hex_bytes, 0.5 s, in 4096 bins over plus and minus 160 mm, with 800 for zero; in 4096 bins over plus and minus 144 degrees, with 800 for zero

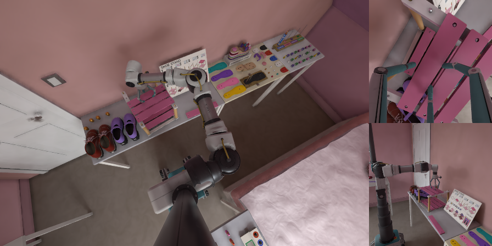R -279 939 570, 1 100 1, 55 0 -84, 78, tips 0 -52 199, 37 20 199, -37 20 199. Base. Camera 1171, 0 93 36, 100 0 0

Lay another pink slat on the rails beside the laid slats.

80580067880080080073580082C80083582D80B7B68207FD800800800
